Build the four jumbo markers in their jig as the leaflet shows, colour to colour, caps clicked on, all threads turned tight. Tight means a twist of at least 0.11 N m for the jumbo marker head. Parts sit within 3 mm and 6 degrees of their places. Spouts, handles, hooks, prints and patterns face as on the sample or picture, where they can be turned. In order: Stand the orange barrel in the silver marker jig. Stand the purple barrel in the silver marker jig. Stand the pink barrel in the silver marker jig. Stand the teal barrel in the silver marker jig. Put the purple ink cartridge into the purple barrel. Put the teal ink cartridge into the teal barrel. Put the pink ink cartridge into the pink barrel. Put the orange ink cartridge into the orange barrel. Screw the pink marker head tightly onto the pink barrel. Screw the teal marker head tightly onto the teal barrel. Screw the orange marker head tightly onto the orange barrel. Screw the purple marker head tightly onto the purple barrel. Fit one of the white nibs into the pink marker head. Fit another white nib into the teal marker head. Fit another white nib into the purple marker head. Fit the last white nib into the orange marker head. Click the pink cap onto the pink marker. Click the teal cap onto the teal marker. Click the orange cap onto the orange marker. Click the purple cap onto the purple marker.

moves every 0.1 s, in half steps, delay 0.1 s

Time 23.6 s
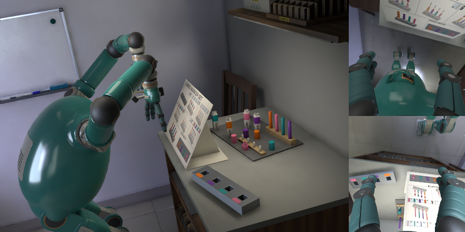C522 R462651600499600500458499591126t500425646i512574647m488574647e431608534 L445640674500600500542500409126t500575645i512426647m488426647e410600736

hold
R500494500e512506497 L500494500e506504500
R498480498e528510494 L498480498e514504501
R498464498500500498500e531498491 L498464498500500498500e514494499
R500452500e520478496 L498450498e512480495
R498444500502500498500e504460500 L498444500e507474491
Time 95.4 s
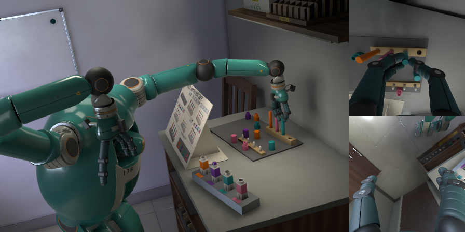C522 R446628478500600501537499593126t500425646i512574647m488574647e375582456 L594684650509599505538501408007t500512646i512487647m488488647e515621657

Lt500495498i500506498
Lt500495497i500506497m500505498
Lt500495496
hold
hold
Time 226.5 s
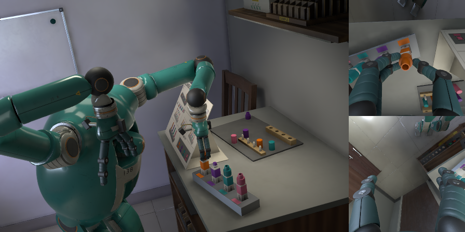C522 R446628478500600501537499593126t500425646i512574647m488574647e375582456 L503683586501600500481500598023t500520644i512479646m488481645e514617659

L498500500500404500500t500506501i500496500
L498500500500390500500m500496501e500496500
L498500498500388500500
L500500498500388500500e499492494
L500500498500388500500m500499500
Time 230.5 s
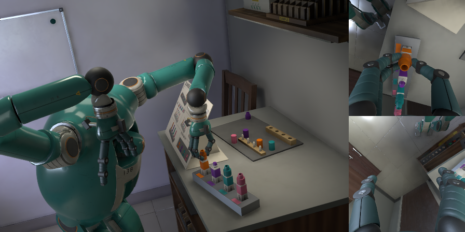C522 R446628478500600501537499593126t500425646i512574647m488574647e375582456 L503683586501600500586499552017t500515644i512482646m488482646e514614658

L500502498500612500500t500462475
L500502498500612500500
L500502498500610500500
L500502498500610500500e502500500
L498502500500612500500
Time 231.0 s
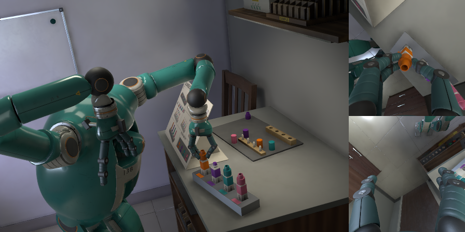C522 R446628478500600501537499593126t500425646i512574647m488574647e375581456 L504684585500600500589500454017t500516644i512482646m488482646e514615658

L498502500500612500500
L498502500500612500500
L498502500498612500500e500502502
L498502500498612500500
L498502500500612500500
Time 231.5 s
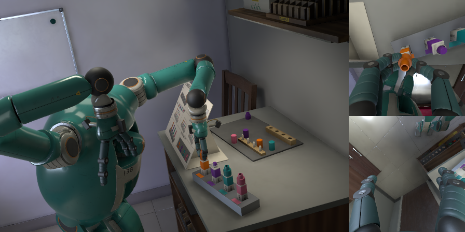C522 R446628478500600501537499593126t500425646i512574647m488574647e375582456 L503684585501600500505500400017t500516644i512482646m488482646e514615657

L498502500500612500500e500500500
L498502500500612502500
L500500502500612502500
L500502502498612502500e499500506
L500502502498612500500
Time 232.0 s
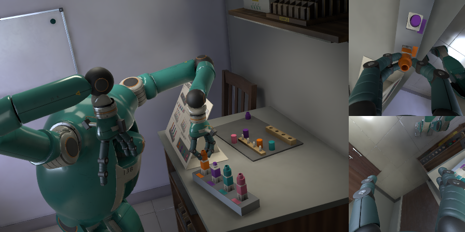C522 R446628478500600501537499593126t500425646i512574647m488574647e375581456 L503684585500600501417501444017t500516644i512482646m488482646e514616657

L498500502500612500500
L500500502500610502500
L500502502500612502500e499502506
L500502502500612500500
L500502502500612500500
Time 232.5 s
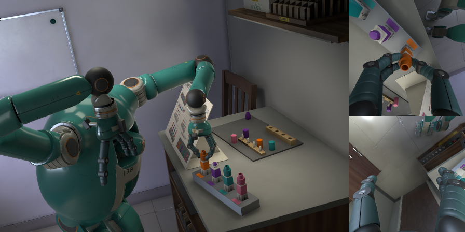C522 R446628478500600501537499593126t500425646i512574647m488574647e375582456 L503684586501600500409501542017t500516644i512482646m488482646e514617658

L502502502500612502500e498500500
L502502500500612502500
L502502500500606500500
L500502500500566500500
hold
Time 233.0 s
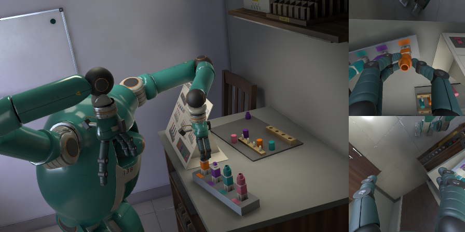C522 R446628478500600501537499593126t500425646i512574647m488574647e375581456 L503684586501600500484500599017t500516644i512482646m488482646e514617659

hold
L500500500502500500500
hold
hold
Lt500470483i500526488m500526488
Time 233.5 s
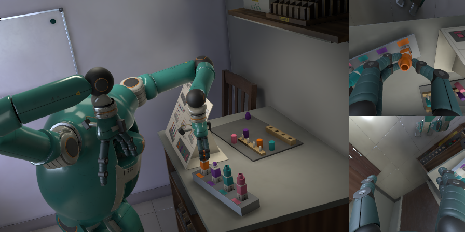C522 R446628478500600501537499593126t500425646i512574647m488574647e375581456 L503684586501600501489500599017t500516644i512482646m488482646e514617658

L500500500500498500500t500489496i500510497m500510497
L500500500500494500500t500501500i500499500m500499500
L500500500500490500500t500502500i500498500m500498500
L500500500500478500500t500502500i500497500m500497500
L500500500500462500500t500503500i500496500m500496500
L498500500500432500500t500507500i500494500m500494500e500494500
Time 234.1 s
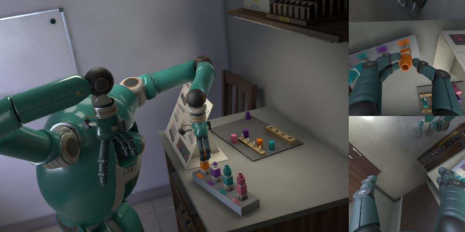C522 R446628478500600501537499593126t500425646i512574647m488574647e375581456 L503684586501600500480500598023t500519645i512479646m488480646e514617658

L498500500500404500500t500507500
L498500500500390500500i500498500
L498500500500388500500e500496498
L498500498500388500500t500501501
L500500498500388500500
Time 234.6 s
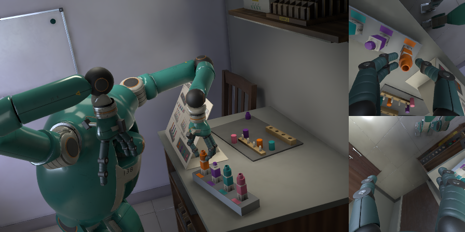C522 R446628478500600501537499593126t500425646i512574647m488574647e375582456 L503684586501600500414500550036t500527645i512474646m488474646e514617658

L500500498500388500500
L500500498500388500500e499494494
L500500498500390500500
L500500498500388500500
L500502498500388500500
